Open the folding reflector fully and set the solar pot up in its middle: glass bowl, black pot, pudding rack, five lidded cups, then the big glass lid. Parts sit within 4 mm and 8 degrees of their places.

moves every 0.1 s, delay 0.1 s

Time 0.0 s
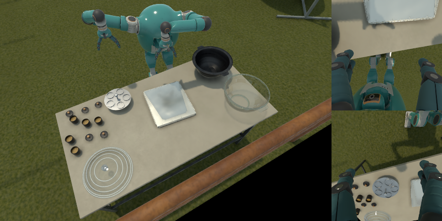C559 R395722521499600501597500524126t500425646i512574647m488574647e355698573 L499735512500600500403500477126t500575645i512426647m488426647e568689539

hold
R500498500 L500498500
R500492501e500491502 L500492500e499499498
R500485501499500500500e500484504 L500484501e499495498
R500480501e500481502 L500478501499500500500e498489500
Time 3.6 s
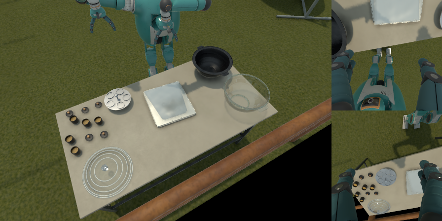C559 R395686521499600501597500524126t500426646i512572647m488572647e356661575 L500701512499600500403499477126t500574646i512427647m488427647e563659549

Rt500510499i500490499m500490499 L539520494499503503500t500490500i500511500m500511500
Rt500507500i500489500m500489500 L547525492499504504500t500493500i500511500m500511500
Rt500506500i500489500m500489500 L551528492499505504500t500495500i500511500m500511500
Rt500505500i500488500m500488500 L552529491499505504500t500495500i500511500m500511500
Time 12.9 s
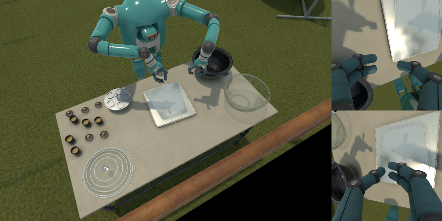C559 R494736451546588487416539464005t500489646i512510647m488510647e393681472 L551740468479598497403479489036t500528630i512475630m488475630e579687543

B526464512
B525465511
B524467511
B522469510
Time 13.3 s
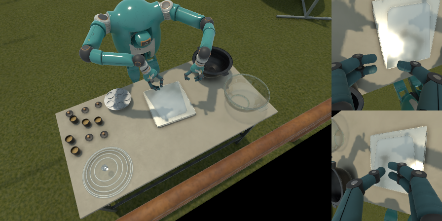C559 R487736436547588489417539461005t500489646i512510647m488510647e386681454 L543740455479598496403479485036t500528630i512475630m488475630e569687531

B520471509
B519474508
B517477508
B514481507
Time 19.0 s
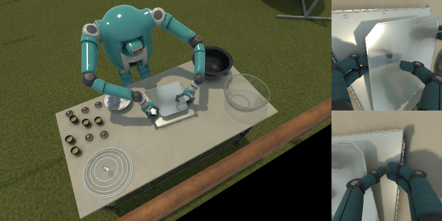C559 R480788413546588491419538455002t500490646i512510647m488507645e384710432 L527780438454585474413451495047t500532630i512468631m488469631e557714526

R499510501t500497500m500528507 L486476546483510494500
Rm500529507 L487483549482510492500m500502499
Rt500499500 L487491549483511492500i500503499m500502499e511473555
L487497546483511492500e505475548
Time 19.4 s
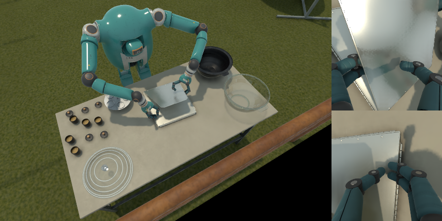C559 R480788413547588491419538455004t500488645i512510647m488509646e384710432 L522770457458581459409462518047t500532630i512468631m488468631e566706550

Rm500529506 L488503545484510490500i500503499m500502499
L490509544484510489500i500503499
Rm500530506 L492513540485509490500
Rm500530507 L494513530489507492500
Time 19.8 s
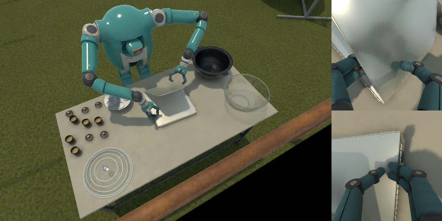C559 R480788413547588491419538455005t500488645i512510647m488509646e384710432 L517771476463575445410484540047t500532630i512468631m488469631e567696570

L495510519492505494500i500504498
Rm500530507 L498506509
hold
hold
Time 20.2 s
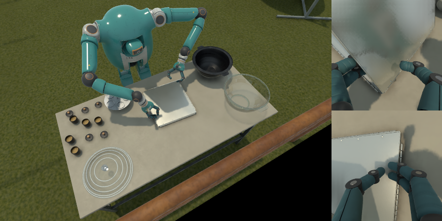C559 R480788413547588491419538455005t500488645i512510647m488509646e384710432 L515775486464571439412497548046t500532630i512468631m488469630e566696578

Rm500531507 Lt500497500i500502500
Li500501500m500500501
Lt500495500i500501500m500500501
Rm500532507 L501501499t500494500i500500499m500499500
hold
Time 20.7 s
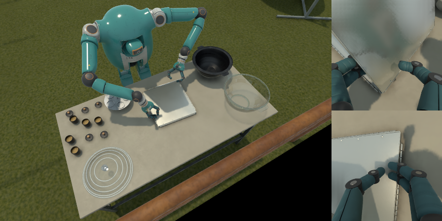C559 R480788413547588491419538455005t500488645i512510647m488510646e384710432 L515775486464571439412497548043t500529630i512468631m488469631e566696579

hold
Lt500498500
hold
hold
L501500499
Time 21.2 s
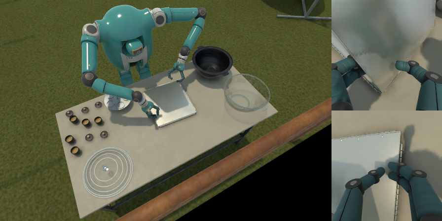C559 R480788413547588491419538455005t500488645i512510647m488510646e384710432 L515776486465571439412497548039t500524630i512468630m488468631e566696579

Rm500531507
hold
Lt500501498i500503499m500503499
Lt500496497i500508498m500507498
Lt500490494i500512496m500512496
Lt500489495i500512496m500511496
Lt500491497i500511497m500510497
Lt500494499i500509498m500508498
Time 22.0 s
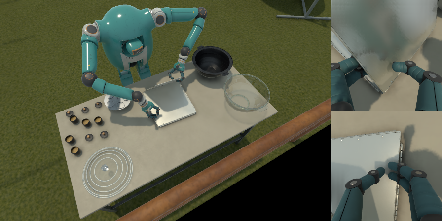C559 R480788413547588491419538455005t500488645i512510647m488510646e384710432 L516776486465571439412497548024t500516625i512475628m488476628e566696578

L499500500500500500500t500496500i500507498m500508498
Lt500496499i500507498m500508498
Lt500495499i500508498m500508498
Lt500495499i500508499m500508499
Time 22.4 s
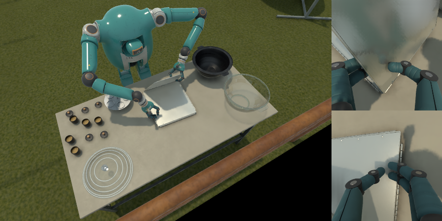C559 R480788413547588491419538455005t500488645i512510647m488510646e384710432 L516776485465571439412498548011t500510624i512482627m488482627e566696578

Lt500495499i500507499m500508498
Lt500494499i500508498m500509497
Lt500493498i500509496m500510496
hold
Li500510495m500511495
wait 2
Lt500493498m500511494
hold
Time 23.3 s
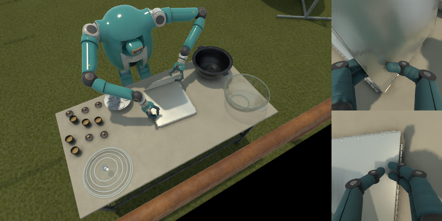C559 R480788413547588491419538455005t500488645i512510647m488510646e384710432 L515775486464571439412497548005t500507624i512485629m488484630e566695578

Rm500530507
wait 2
R487499498
R476488499500500502500 L500500499
R464485512499501506500m500526505 L500496499500498499500
R458483532498501510500m500491498 L501490498500497499500
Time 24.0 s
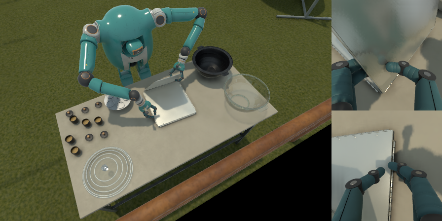C559 R471784415543590490417534455018t500488645i512510647m488537653e376705431 L515775486465571439412497548005t500507624i512485629m488484630e566695579

R455489545498502513500m500477495 L502478497t500494499i500511494m500512493
R455496549499502514500m500475494e484485499 L503468495499499499500
R455499551499502515500e491488499 L504455490498499499500
R456498549499503514500e496493500 L506444486498499499500
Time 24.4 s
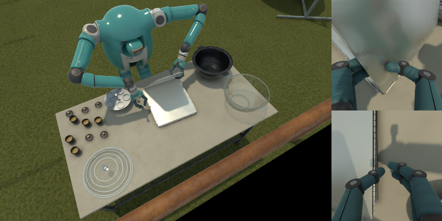C559 R454780433527595487412519457008t500488645i512510647m488515648e369699430 L516764484466570438411498546005t500507624i512485630m488485630e566689579

R464499541499502512500 L508439481498500499500
R473500530500501509500 L510439476497500499500
R486500516500501505500 L513440471497499499500
R495501505 L514443468496499498500t500495500i500512491
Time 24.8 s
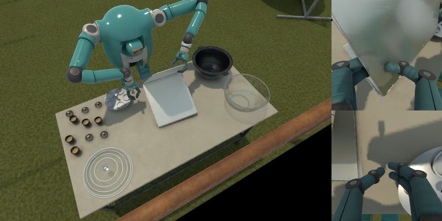C559 R440779449512598485409505459006t500488646i512510647m488511647e368698430 L520738475467569435411501546005t500507624i512485631m488485630e564672579

L514450467
L513458468497500499500
L510471476497499499500
L507482484497499499500
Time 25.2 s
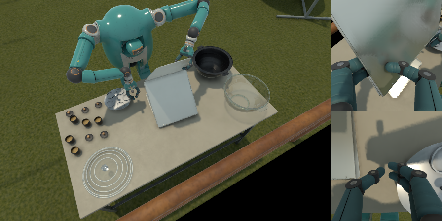C559 R440779449511598484409504460006t500488646i512510647m488511647e368698430 L525717461468567433412504546005t500507624i512485631m488485630e565674573

L504492492
Lt500496501
hold
hold
hold
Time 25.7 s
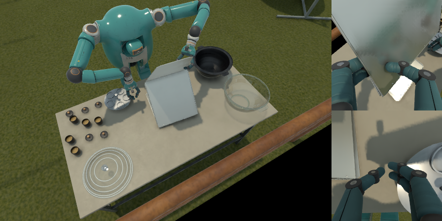C559 R440779449511598485409504459006t500488646i512510647m488511647e368698430 L526714458468566432411505546005t500507624i512485631m488485630e566676570

Lt500496502i500513490
R499501501
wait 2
R500501500
hold
R501501501
R508501505 Lt500497503i500513489m500512492
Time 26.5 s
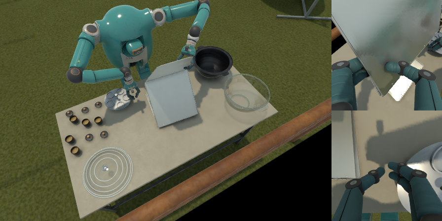C559 R440780449511598485409504459006t500488646i512510647m488511647e368698430 L526714459468566432411505546005t500507624i512485631m488485630e566676570

R519501510
R533502518501500500500
R544503525e553512503
R550503528501501500500e559511508
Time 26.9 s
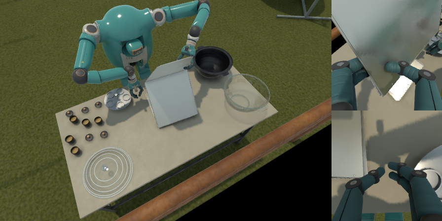C559 R448780454511598485409504459006t500488646i512510647m488511647e377701430 L526714458468566432411505546005t500507624i512485631m488485630e566676570

R551503529
R551502529501501500500
R548506528
R539515522 Lt500498504i500514488
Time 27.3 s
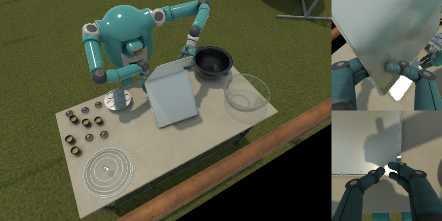C559 R470782466510599486408504461006t500488646i512510647m488511647e403706435 L526714458468566432411505546005t500507624i512485631m488485630e566676570

R527525515 L501499499
R513527508 L504494494499501499500
R503523503 L507489488498502499500
R499516500500501499500 L509485484496501498500
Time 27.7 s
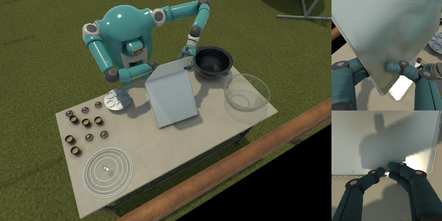C559 R483791473510599486408504461005t500488646i512510647m488510645e416714443 L528713457467566432412505547005t500507624i512485630m488485630e567678568

R499517501 L508482480494500497500
R498517501 L509477474492499496500
Rt500501500i500498499m500505503 L512474466489499495500t500499505m500513491e502506477
Rt500504499i500496499m500502502 L516473459488499495500
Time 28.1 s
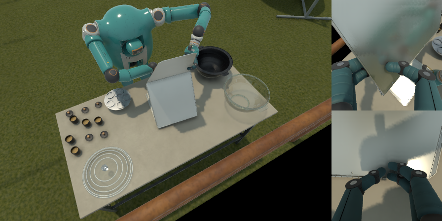C559 R484792473511598486408505462002t500489644i512510646m488507643e416714443 L531706449468561427413511548005t500507624i512485630m488485630e567680563

Rt500507498i500494498m500500502 L518473453488499495500
Rt500507498i500494498m500499502 L520477451487499494500
Rt500506498m500500502 L521481450487499494500i500515486
Rt500504499 L521485449487499494500
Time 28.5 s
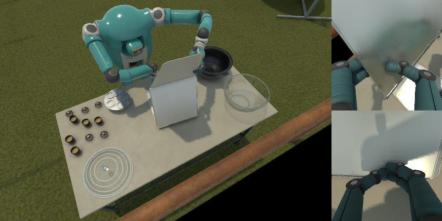C559 R484792473512598487408507462000t500493642i512505645m488505642e416715443 L538695430472550418414525545006t500507624i512484631m488486630e567686548

Rt500503500i500499500m500503503 L522490449487499494500
Rt500502500i500500499m500504503 L522495451488499495500
Rt500501501i500501500 L520497455489499495500
Rm500505503 L517499465489499495500
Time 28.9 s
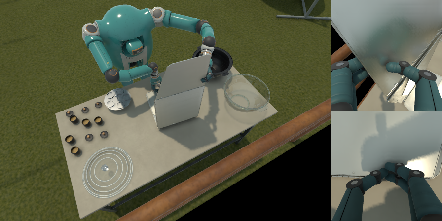C559 R484793473513598487408507462000t500494642i512504644m488504641e416715443 L546690407474537411416537540005t500508624i512484631m488486630e563692530

L513498474488499496500
Ri500499500m500504503 L509495487487498495500
L505493497486498495500
L503492503485499494500
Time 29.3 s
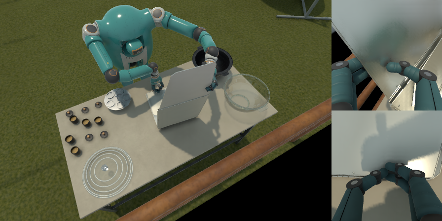C559 R484793474513598487408507462000t500494642i512505644m488504641e416715443 L550690395476526407418546534006t500508623i512483632m488487630e559698521

L504493502486499494500i500517484m500509493
L507497491492498496500t500491501i500513493m500507497
L511499480498497498500
L513499474501497499500
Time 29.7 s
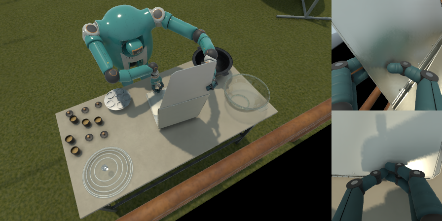C559 R485793473513598486408507462000t500494642i512505644m488504641e416715443 L551690394475517405420551530007t500509621i512481632m488488628e557702519

L514501474502498499500
L512501479502498499500
L510499485500497498500
L507497492498497498500
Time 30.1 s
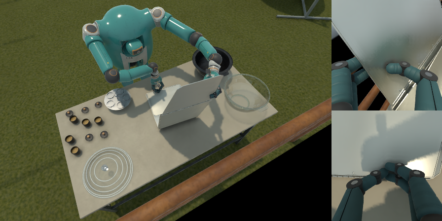C559 R485793473513598487408507462000t500494642i512505644m488504641e416715443 L554693385475524406418546534006t500508620i512481632m488489629e551699509

L505496497497498497500
hold
hold
R494512500 L503495501500498498500t500494503
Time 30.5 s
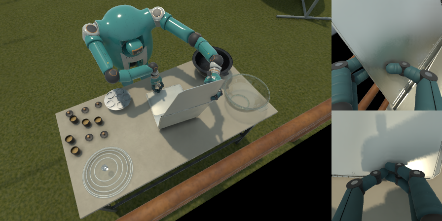C559 R485793473513598486408507462000t500494642i512505644m488504641e416715443 L555693383475526407418545535005t500507620i512481632m488489629e549697507

R494511500t500500501i500501500m500505504 L503494503504498500500t500499505i500509494m500501498
R494510500 L502494504507498502500t500509507i500500497m500492501
L503494504509498503500t500518508i500493498m500488501
L509494505506499501500t500519508i500491499m500487501
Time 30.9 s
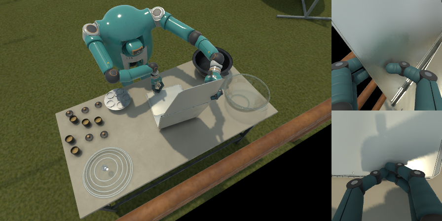C559 R484793473512598487408506462000t500494642i512505644m488503641e416715443 L555693384475533409416540538006t500508621i512482632m488487630e549693506

L516499506503499500500t500518507i500492499m500489501
L525503514501498499500t500508503i500494499m500494500
L527505523500496498500t500502502i500498500m500498500
Rt500500501 L514510528500494498500t500499499i500501500
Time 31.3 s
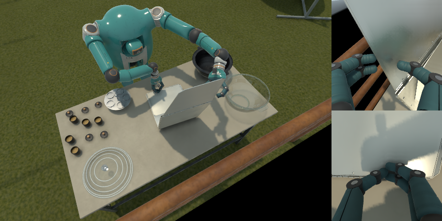C559 R484793473512598487408506462000t500494642i512506644m488503642e416715443 L564692389477539411415537538039t500529631i512472630m488474631e553691510

L497514529500493498500t500498499
L488517529499492497500t500499499
L483523525500491497500
L477530519500491497500
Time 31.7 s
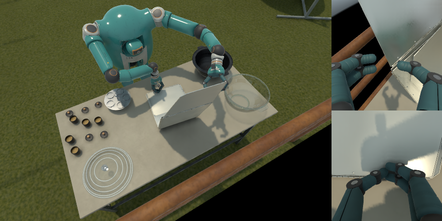C559 R484793473512598486408506462000t500494642i512506644m488503642e416715443 L563698402490539408413541527036t500527629i512474630m488474631e563694529

L472535513500490497500
L469538505500490497500
L469539498500490497500
L474532495499491498500
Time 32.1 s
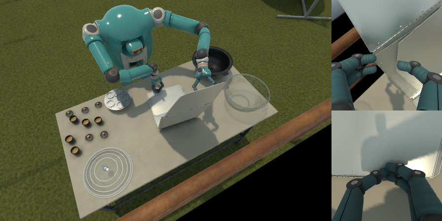C559 R484793473512598486408506462000t500494642i512506644m488503642e416715443 L553712407504539408412545516036t500527629i512474630m488474631e564699533

L482522496499493498500
L490512498499495498500
L497505499
L500501499500500500500
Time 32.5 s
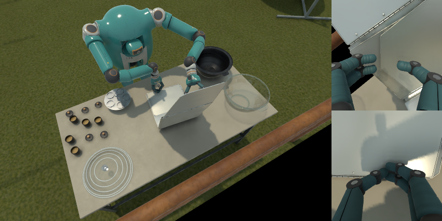C559 R484793473512598486408506462000t500494642i512506644m488503642e416715443 L544723405515538409412548505036t500527629i512474630m488474631e560710529

hold
hold
L502502496
L503503491
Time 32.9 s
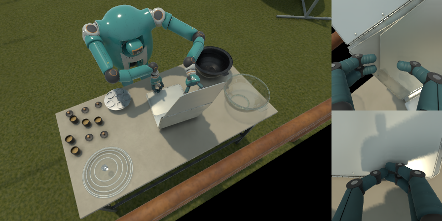C559 R484793473512598486408506462000t500494642i512506644m488503642e416715443 L544723405515538409412548505036t500527629i512474630m488474631e559711529

L504506484
L505507479500501501500
L506507479
L506506483
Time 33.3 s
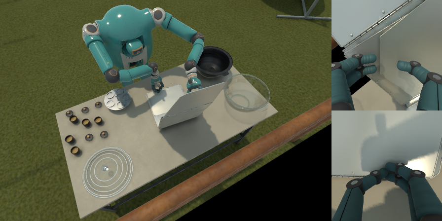C559 R484793473512598486408506462000t500494642i512506644m488503642e416715443 L546725399514538409412547506036t500527629i512474630m488474631e557711524

L502506488
L499504493
L496504496
L494505497
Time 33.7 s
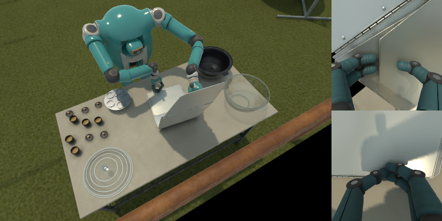C559 R484793473512598486408506462000t500494642i512506644m488503642e416715443 L547727393514538408412547506036t500527629i512474630m488474631e555712520

L494505498
L495504499
L495504500
L495502503502501501500
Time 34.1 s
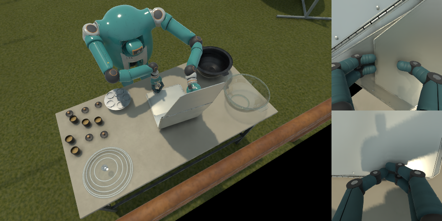C559 R484793473512598486408506462000t500494642i512506644m488503642e416715443 L545728393514538408412547506038t500527629i512472631m488473631e554713519

L494500506503502502500i500503500
L493499509504502502500i500504499m500504499
L491497513506503503500i500505499m500505499
L490496515508504505500i500506498m500506498
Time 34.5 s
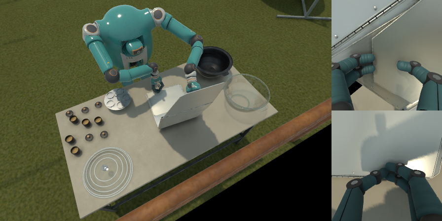C559 R484793473512598486408506462000t500494642i512506644m488503642e416715443 L544728396512541410411545508040t500527629i512471632m488471632e555711521

L489496516508505506500i500507498
L488495517508505506500i500507498m500507498
L489497513506504504500i500507498m500507498
L493500505503502502500i500507498m500507498
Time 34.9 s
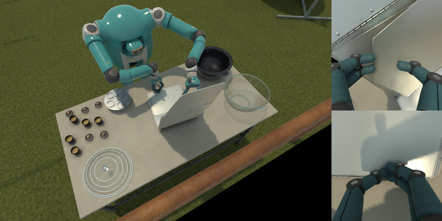C559 R484793473512598486408506462000t500494642i512506644m488503642e416715443 L540725403504551414409537518038t500527629i512472631m488472631e559704524

Li500507498
L496503499501501501500m500506498
hold
Lt500502500i500505499m500504499
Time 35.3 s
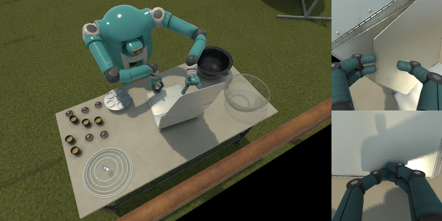C559 R484793473512598486408506462000t500494642i512506644m488503642e416715443 L539724405502553415409536520036t500527629i512474630m488474630e560703525

L498500501t500505500i500500499m500500499
L502495505501500501500i500499499m500499499
R495509500 L506494503m500498500
L509497497i500496501m500496501
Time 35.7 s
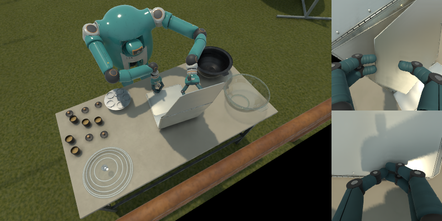C559 R484793473512598487408506462000t500494642i512506644m488503642e416715443 L539724406502554416409535521040t500531629i512474630m488474629e560702526

L507503491i500496501m500496501
L504506488501500500500
L498508490
L488511493
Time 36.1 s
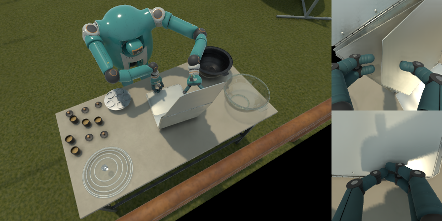C559 R484792473512598486408506462000t500494642i512506644m488503642e416715443 L542724403502554416408535521045t500532629i512470630m488470630e559702524

Rm500506503 L480509503502499501500
Rt500499501 L475501516505498503500
L472493526507497505500
L469489530509496507500
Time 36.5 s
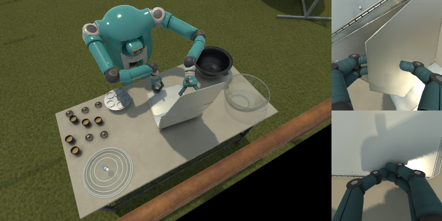C559 R484792473512598486408506462000t500494642i512506644m488503642e416715443 L535726405502557418408532520046t500532629i512469630m488469630e558703523

L465487530510496509500
L460486529510495510500
L456486526509494511500
L454487522508494512500
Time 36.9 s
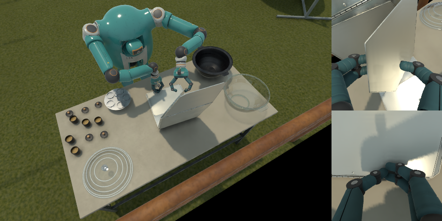C559 R484793473512598486408506462000t500494642i512506644m488503642e416715443 L517720420499569428403515517046t500532629i512469631m488469630e559698521

L453488517507494513500
L451488512505494513500
Rt500500501 L449488507504493513500
L448490503503493514500
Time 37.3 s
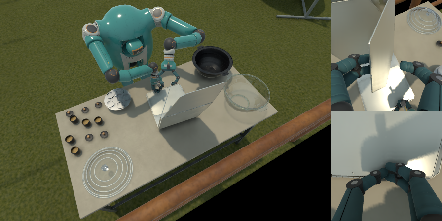C559 R484793473512598486408506462000t500494642i512506644m488503642e416715443 L499715427492574433400498509046t500532629i512469631m488469630e555697514

L448492498501493514500
L449493494499493513500
L450494489497493513500
L451496484496493513500
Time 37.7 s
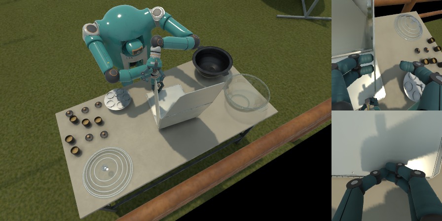C559 R484793473512598486408506462000t500494642i512506644m488503642e416715443 L475711427484573434403477498046t500532629i512469631m488469630e544699501

L452498479495493512500
L454499475494492512500
L457500472492492511500
L460502469491493510500
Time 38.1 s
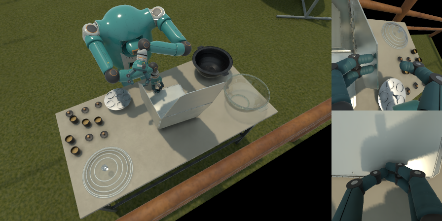C559 R484793473512598486408506462000t500494642i512506644m488503642e416715443 L454709419479565427409459489046t500532629i512469631m488469630e529702490

L465504466490494509500
L468505465489494508500
L474505466490494506500
L480505469491495505500
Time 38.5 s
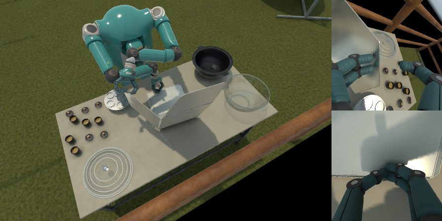C559 R484793473512598486408506462000t500494642i512506644m488503642e416715443 L438710404479551417417445487046t500532629i512469630m488469630e513707483

L486505475492496503500
L492505483495497501500e487500496
L496502491e494496497
R496509500 L498501495
